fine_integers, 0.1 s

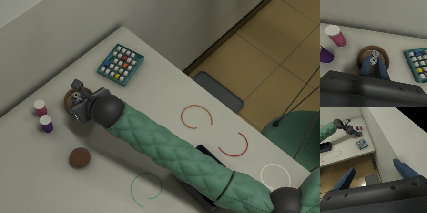R 495 -498 309, 70 30 -64, 45 -89 8, 110. L 948 -111 21, 33 -64 -70, -89 -46 0, 20. Camera 924 560 1135, -16 -47 -87, -97 22 5
49521,-49779,30872,-26510,-6847,-12577,11000,94753,-11140,2061,21950,-13368,9303,1951

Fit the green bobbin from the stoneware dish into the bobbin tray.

49522,-49784,30867,-26512,-6854,-12590,11000,94689,-11107,3075,21829,-13798,9244,1699
